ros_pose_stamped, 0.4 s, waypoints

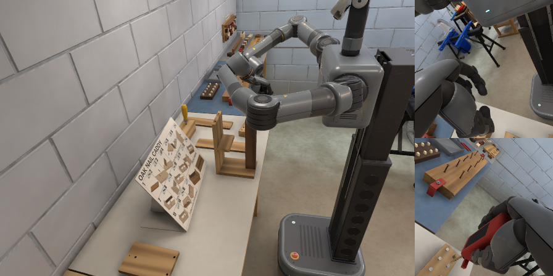R 422 -341 215, -1 -8 -100, -6 -100 8, 35, tips 17 22 123, 26 74 124, 6 74 125, -15 70 121. L 371 -20 315, 1 0 -100, 74 67 1, 8, tips 17 -29 108, 25 -63 109, 6 -44 75, -13 -40 67. Base. Camera 308 1096 892, 23 -79 -57, -97 -22 -8
right_pose: {position: {x: 0.4217, y: -0.3412, z: 0.2149}, orientation: {x: 0.999, y: -0.031, z: -0.005, w: 0.038}}
right_gripper: {position: 0.0351}
right_thumb: {thumb_x: 0.0169, thumb_y: 0.0224, thumb_z: 0.1232}
right_index: {index_x: 0.0260, index_y: 0.0742, index_z: 0.1243}
right_middle: {middle_x: 0.0056, middle_y: 0.0738, middle_z: 0.1249}
right_ring: {ring_x: -0.0147, ring_y: 0.0702, ring_z: 0.1210}
left_pose: {position: {x: 0.3709, y: -0.0203, z: 0.3153}, orientation: {x: 0.404, y: 0.915, z: 0.002, w: 0.006}}
left_gripper: {position: 0.0081}
left_thumb: {thumb_x: 0.0172, thumb_y: -0.0290, thumb_z: 0.1078}
left_index: {index_x: 0.0254, index_y: -0.0632, index_z: 0.1093}
left_middle: {middle_x: 0.0056, middle_y: -0.0439, middle_z: 0.0749}
left_ring: {ring_x: -0.0131, ring_y: -0.0402, ring_z: 0.0668}
base: {forward: 0.0000, left: 0.0000, turn_left: 0.000}

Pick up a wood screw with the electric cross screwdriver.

right_pose: {position: {x: 0.4211, y: -0.3392, z: 0.2155}, orientation: {x: 0.999, y: -0.025, z: -0.003, w: 0.032}}
right_gripper: {position: 0.0202}
right_thumb: {thumb_x: 0.0238, thumb_y: 0.0724, thumb_z: 0.0972}
right_index: {index_x: 0.0260, index_y: 0.0542, index_z: 0.1193}
right_middle: {middle_x: 0.0056, middle_y: 0.0494, middle_z: 0.1155}
right_ring: {ring_x: -0.0152, ring_y: 0.0639, ring_z: 0.1191}
left_pose: {position: {x: 0.3707, y: -0.0201, z: 0.3153}, orientation: {x: 0.404, y: 0.915, z: 0.002, w: 0.006}}
left_gripper: {position: 0.0080}
left_thumb: {thumb_x: 0.0173, thumb_y: -0.0290, thumb_z: 0.1079}
left_index: {index_x: 0.0250, index_y: -0.0624, index_z: 0.1093}
left_middle: {middle_x: 0.0056, middle_y: -0.0438, middle_z: 0.0743}
left_ring: {ring_x: -0.0131, ring_y: -0.0402, ring_z: 0.0669}
